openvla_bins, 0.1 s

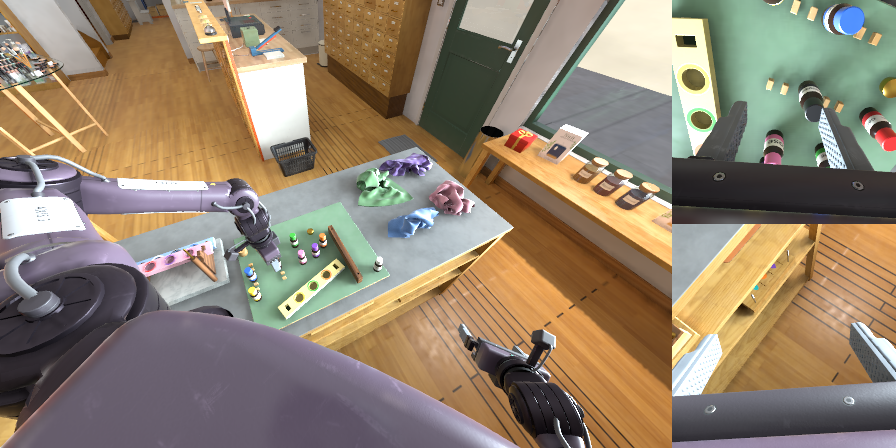R 368 281 540, 27 0 96, 91 32 -25, 110. L -212 119 733, 0 61 80, -64 -61 47, 61. Base. Camera 792, 0 -61 -79

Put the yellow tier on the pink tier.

128 128 128 128 128 128 255 145 135 128 127 126 127 142 128 128 128
